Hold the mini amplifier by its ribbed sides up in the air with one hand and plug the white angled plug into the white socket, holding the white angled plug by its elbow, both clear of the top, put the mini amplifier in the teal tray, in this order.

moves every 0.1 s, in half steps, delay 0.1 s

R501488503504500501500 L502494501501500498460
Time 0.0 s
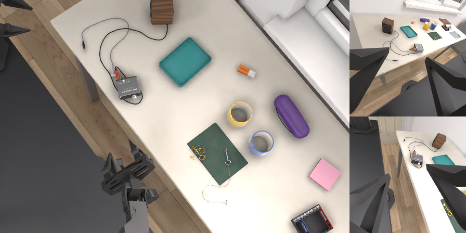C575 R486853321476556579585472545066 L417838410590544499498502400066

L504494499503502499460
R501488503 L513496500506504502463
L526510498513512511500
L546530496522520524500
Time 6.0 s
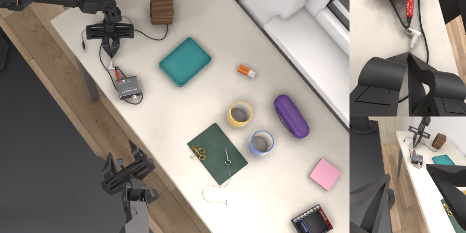C575 R486853321476556579585473545066 L471901408502591460400501497002

hold
hold
hold
hold
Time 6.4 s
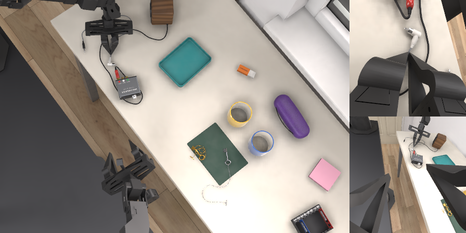C575 R486853321476556579585473545066 L471901411502591460400501497002

hold
L503462509503500492500
L501464517504500493500
L496464526
L494464532
L493462534503500492500
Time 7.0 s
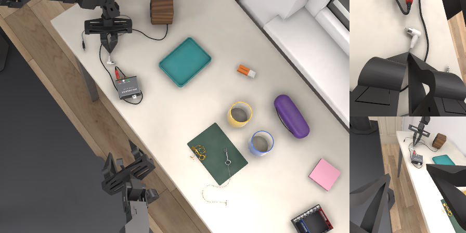C575 R486853321476556579585473545066 L470901413502592460400501497002

L494462530
L498464520
hold
hold
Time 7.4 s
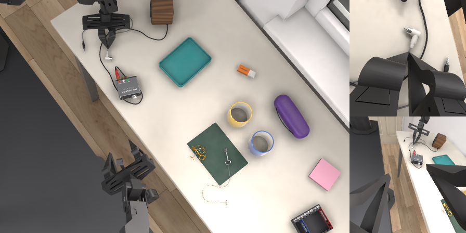C575 R486853321476556579585473545066 L468901416501592461400500497002

hold
L506464506503500492519
hold
L511458510505498491500
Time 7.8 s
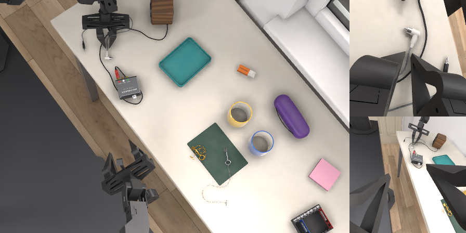C575 R486853321476556579585473545066 L468901417501592461400500497020

L517450512506500489500
L519442506504508487500
L520438498503522484500
L516452490499546483500
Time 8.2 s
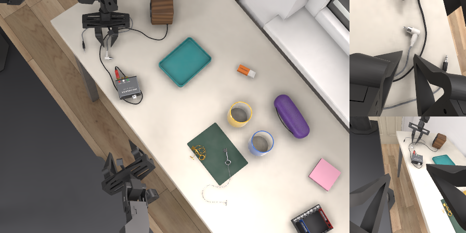C575 R486853321476556579585473545066 L468900417500592462400500499021

L514470484497568482500
L514480477494590479500
L514492475495602477500
L515492473494610475500
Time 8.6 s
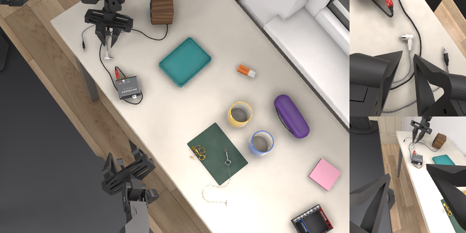C575 R486853321476556579585473545066 L469897415494592461407509535021

L517488474494614473500
L517486474494616473500
L517486474494614473500
L517486474495608475500
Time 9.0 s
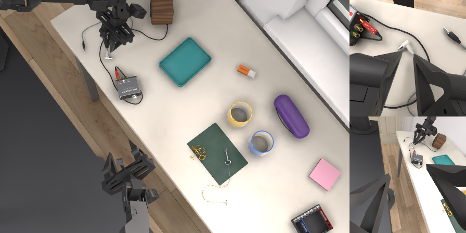C575 R486853321476556579585473545066 L471896411483592465447522582021

L516488476495598477500
L515488480497578482500
L511488485498556487500
L509490490499532491500
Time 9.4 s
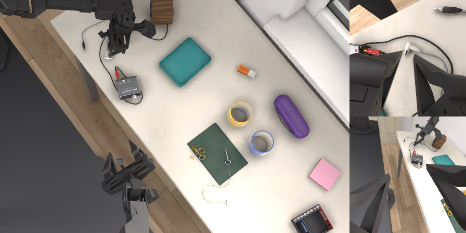C575 R486853321476556579585473545066 L472896408477593472497528596021

hold
L507490498
hold
L507488498501502496500
L505480497503502492500
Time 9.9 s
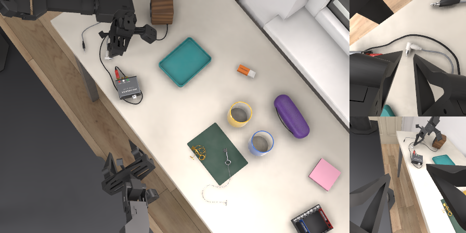C575 R486853321476556579585473545066 L473896407476594474507528596021

L504476493506502489500
L499498489507502492500
L496520486506502496500
L497520489
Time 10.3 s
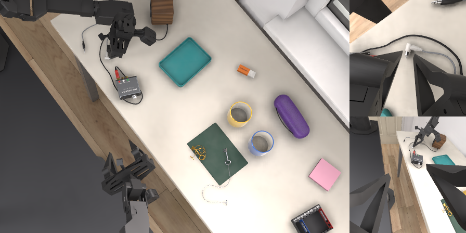C575 R486853321476556579585473545066 L472898407476594477508526596021

L501514492
L502506494
hold
hold
L502504494501502498497
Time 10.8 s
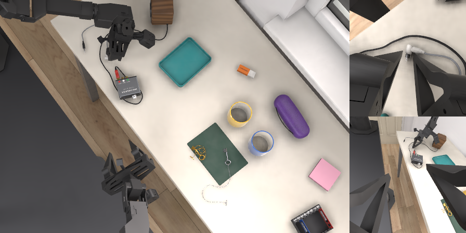C575 R486853321476556579585473545066 L472900406477595478508525597021

hold
L503504492499502497497
hold
L501502490499502497497
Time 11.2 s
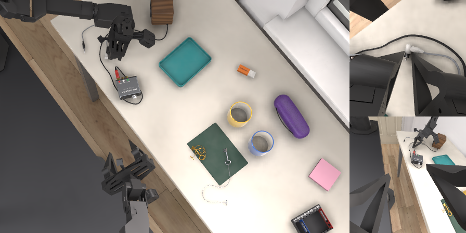C575 R486853321476556579585473545066 L472901406477595478508524597015

hold
L502502488498502499497
hold
hold
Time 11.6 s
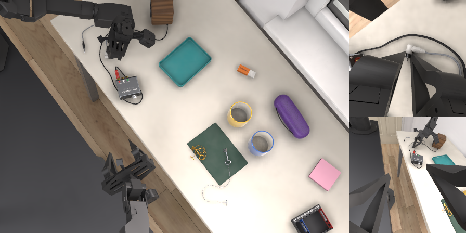C575 R486853321476556579585473545066 L472901407477595478508524597010

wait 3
R505484510506498496460 L509466497500500494495
R511482523508494490460 L516432503502500488495
R521482545509488480478 L521404507500494487495
R529486566507482471500 L525382508499486485500
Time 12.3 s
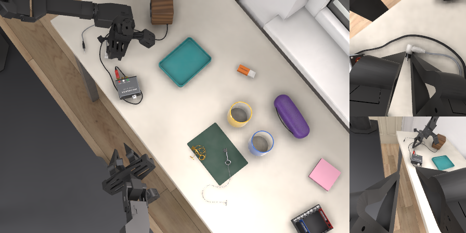C575 R487852322476556579584470546026 L472900407477595478508524597010

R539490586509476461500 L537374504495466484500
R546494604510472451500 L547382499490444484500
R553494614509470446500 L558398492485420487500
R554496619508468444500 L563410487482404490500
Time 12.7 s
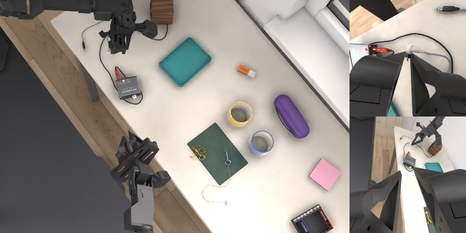C575 R491852333478558579569452554023 L475890407482595474494525597010

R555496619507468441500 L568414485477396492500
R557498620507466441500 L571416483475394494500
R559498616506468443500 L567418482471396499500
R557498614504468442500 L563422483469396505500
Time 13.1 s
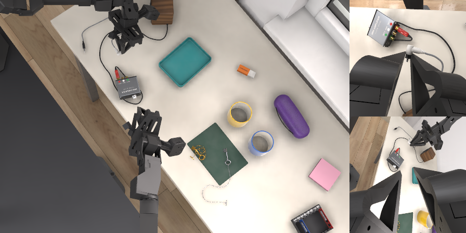C575 R499853350482561577540433562023 L483885404497591459445532577010

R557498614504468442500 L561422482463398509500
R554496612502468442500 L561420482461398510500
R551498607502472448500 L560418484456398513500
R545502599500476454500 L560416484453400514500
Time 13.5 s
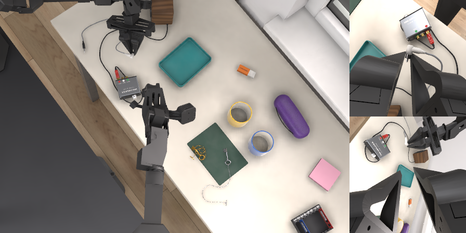C575 R507854367488565575506425566023 L492881401515584448410533528010

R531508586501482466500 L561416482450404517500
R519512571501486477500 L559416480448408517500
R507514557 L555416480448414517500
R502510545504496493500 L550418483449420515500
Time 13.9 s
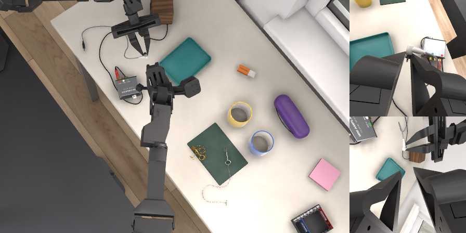C575 R512857381493568573483427566023 L501876399533574441406518470010

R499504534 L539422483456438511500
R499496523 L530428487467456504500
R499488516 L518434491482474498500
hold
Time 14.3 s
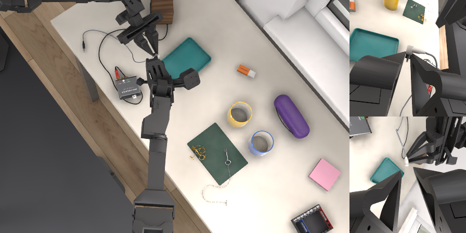C575 R512861386494568573480428566023 L508873397547564440424495435010

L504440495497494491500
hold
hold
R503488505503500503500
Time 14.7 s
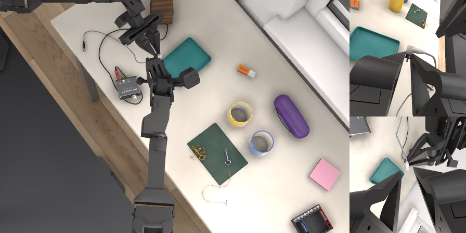C575 R512862387494568573480428566023 L509873397549563440428491432010

R508496509499500508500
R513504517498500514500
R516510528498500520500
R517514537499498523500
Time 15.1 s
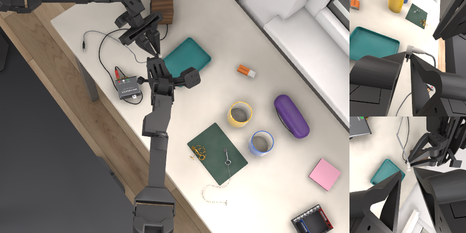C575 R513863388491569572483428567023 L509873397549563440428491432010

R513516542499498523500
R506512540501498517500
R497506535501500511500
R494498525
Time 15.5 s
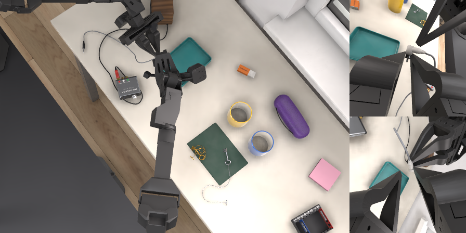C575 R515868393483570569491429569023 L509873397549563440428491432010

R494494517
R494490511
hold
hold
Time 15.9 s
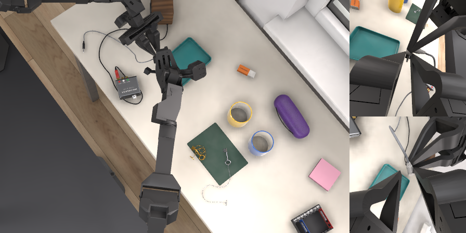C575 R514870396481570569492429570023 L509873397549563440428491431010

hold
R500478506506498502500
R504474508509500505500
R506470508510500509500
R508468509510502509500
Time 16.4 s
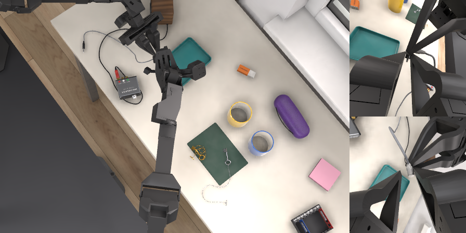C575 R514870396480569569493429570023 L509873397549563440428491431010

R506472506508502507500
R504474506
R504476506508500503500
hold
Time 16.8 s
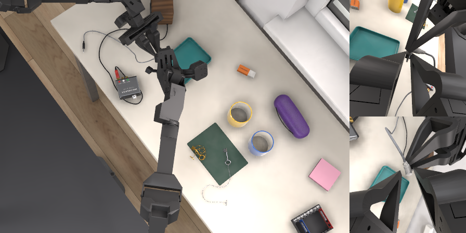C575 R514869397478567571496427568023 L509873397549563440428491431010

hold
R503478503506498502500
R501478503506496502500
R500476500505494504500
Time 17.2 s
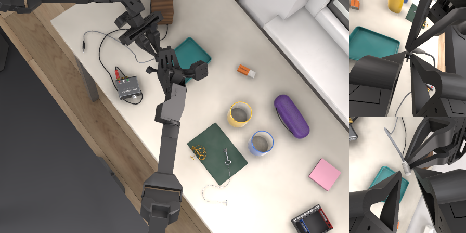C575 R514869397477566571496426568023 L509873397549563440428491431010

R500476500504494506500
R500476500
hold
hold
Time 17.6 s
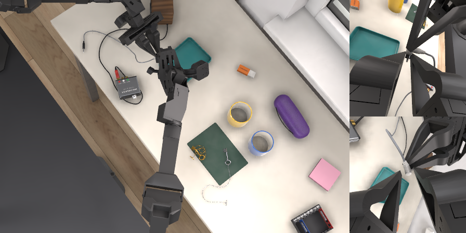C575 R514869396473566571496426567023 L509873397549563440428491431010

R499476502506500502500
R497472501505500504500
R498470499
R498470499505500504500
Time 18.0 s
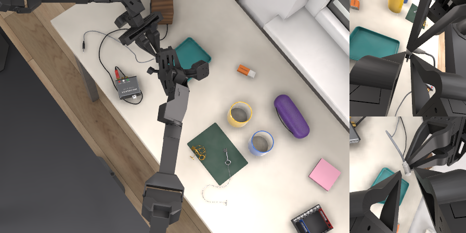C575 R514868396472565571497426567023 L509873397549563440428491431010

hold
hold
hold
R501472498504500499477
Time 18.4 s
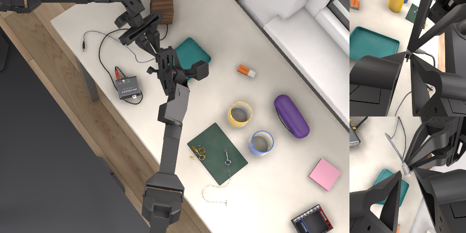C575 R513868397471564571498426567023 L509873397549563440428491431010

hold
hold
hold
hold
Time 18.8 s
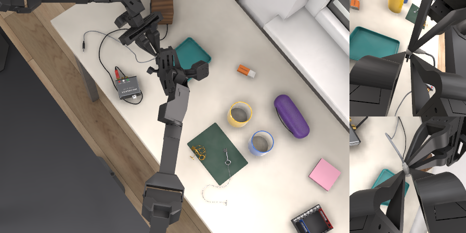C575 R513868396471564571498426567010 L509873397549563440428491431010

hold
L501442496500500487510
L501442496500500487507
hold
hold
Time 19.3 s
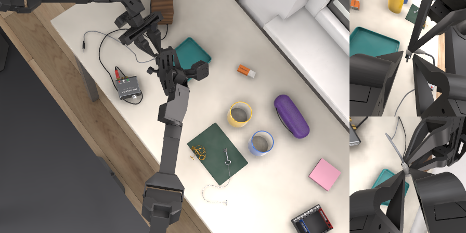C575 R513868396471565571498426567009 L509872397549563440428491432017

L495440503
L487434513501498490500
L476422528
L464408545
L458402551501500490500
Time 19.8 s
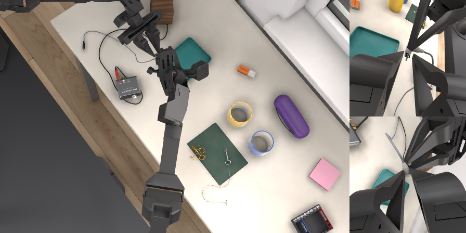C575 R513868396471565571498426567009 L508871398549563440428491431017

L462404546
L470416532
hold
hold
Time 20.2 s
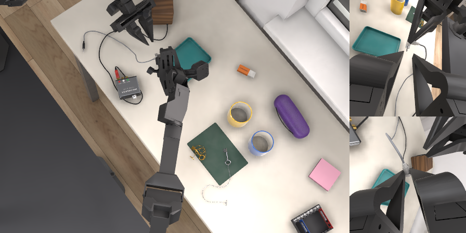C575 R513868396471565571498426567009 L502865405550563440428491431017

L493446502
hold
R500472500 L496458499504502493540
R502476501504500501500 L497474495508508501540
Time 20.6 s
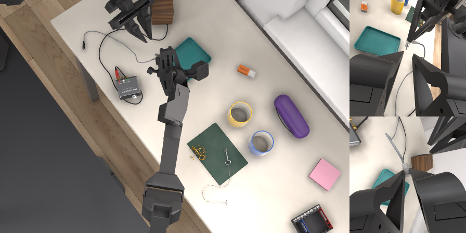C575 R513868396471565571498426567009 L502864405549563440428491431017

R504476499505498504500 L496488488516520508537
R508474494504496506500 L489500482528532518500
R512474489503494509500 L480520479539542528500
R518476483501492515500 L471528478552550534500
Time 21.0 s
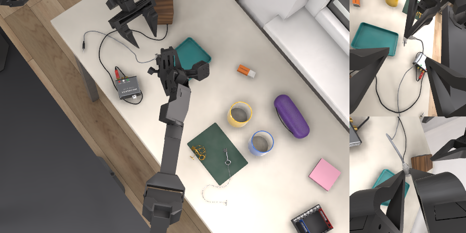C575 R514868396469564570499426567009 L500865404538572442422492438066

R523478476499490521500 L467528479560552536500
R526482466500486525500 L465530480565550538500
R530482459503484530500 L466528482568546537500
R533476458507482536500 L467526485571542534500
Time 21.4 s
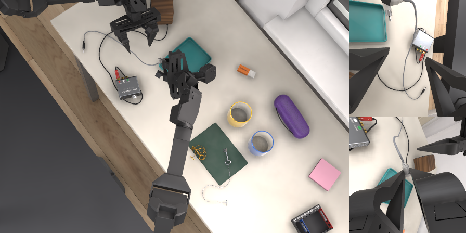C575 R517867392458561567502427568009 L494871401507592461410490458066

R534468461511484537500 L467526485575538529500
R536464461515484537500 L467524485578532526500
R533466464520486534500 L465526484584530521500
R532470466523488533500 L465530486586528520500
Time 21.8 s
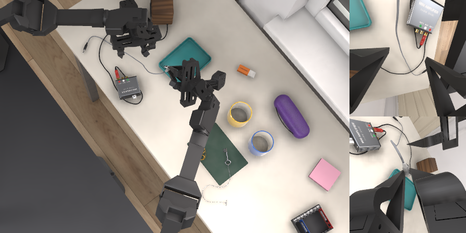C575 R521865386442549565510425565009 L489878400486599501405486472066

R531472470524490531500 L465532486588524514500
R530474472524492529500 L467532485588520508500
R527474475523494525500 L473532487580516501500
R523476480521496520500 L481532487564514496500
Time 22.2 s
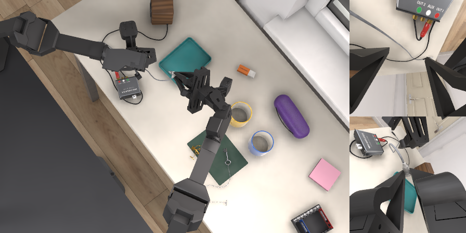C575 R526863382432531566518420557009 L483884398480586547403489478066

R518478485516498516500 L489534490544510495500
R512482489513498513500 L494530494
R509484492 L497522497
L498510499
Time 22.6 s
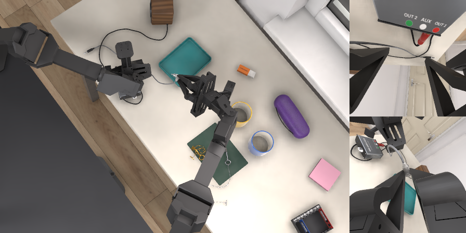C575 R529861380429521567524417551009 L481890396484573566402495481066

L500502500
R501488498
hold
hold
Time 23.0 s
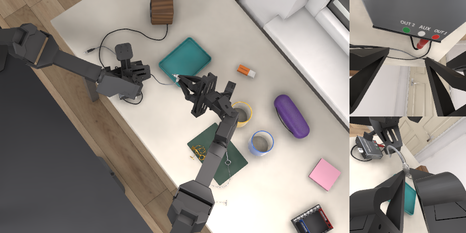C575 R529861380429520567525417550009 L481891396484573567402495481066

hold
R505484504 L501494496
R510480509504500499500 L501492496499500497500
R520478517 L504482495497500495500
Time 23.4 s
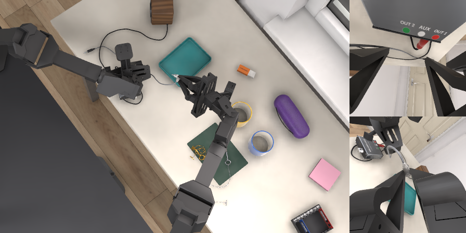C575 R529861380429520567525418551009 L481891396484573567402495481066

R530476525 L506470496494498492500
R535478528 L507466498494498487500
R537482527 L511470499492496485500
R532484523 L511492504494496485500
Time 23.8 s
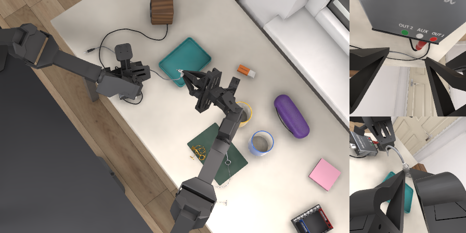C575 R533861384429519568525417550009 L481892396484574566402495481066

R524484516 L511512506497494489500
R516484509 L515516505497496491500
L518514502499498491500
L515514499
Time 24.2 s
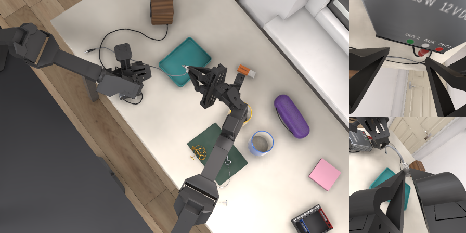C575 R537861386429519568525417550009 L482895396485575564402499479066

R503480499 L513506494498500493500
hold
hold
L506492494
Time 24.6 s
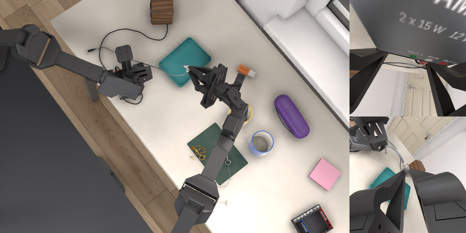C575 R537861386429519568525417550009 L483897396486576564402500478066

hold
hold
L505492497501502498500
L503492497503502499500
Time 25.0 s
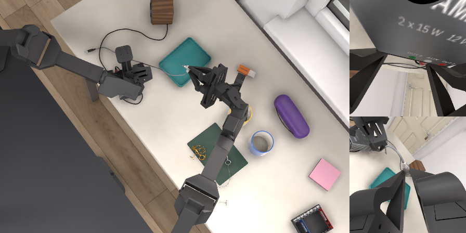C575 R537861386429519568525417550009 L483898396486576564402500479066

L504490495503502497500
L507486492504502495500
L509484486504502495500
L509486480503502497500
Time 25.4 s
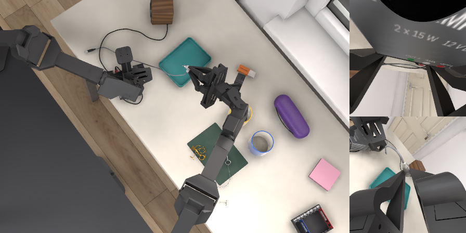C575 R537861386429519568525417550009 L483898395487575565402501479066

L508488475
L507490471
L508490475
L509490480499500497500
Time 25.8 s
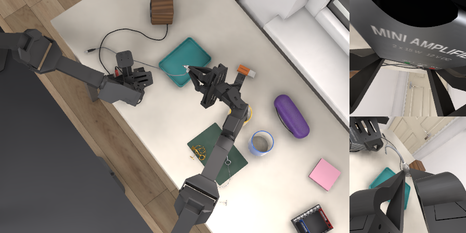C575 R537861386429519568525417550009 L483898392487574566402501480066

hold
hold
hold
L504488495499502497490
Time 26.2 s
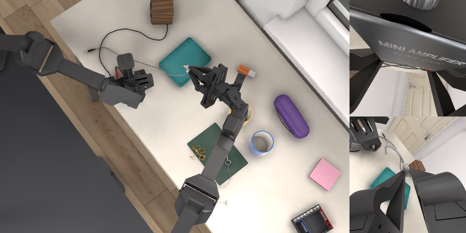C575 R537861386429519568525417550009 L484898391487574566402501480066

L504488495499502497490
L504488495499502497490
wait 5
L508454494497500491500
L511422493496500486500
L510400495
L511380497
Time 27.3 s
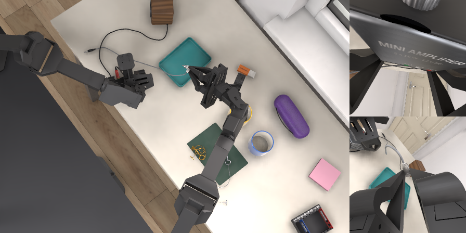C575 R537861386429519568525417550009 L484898391487574566402500480065

L511366499
L511366504494502485500
L514376502489510488500
L518388502481520494500
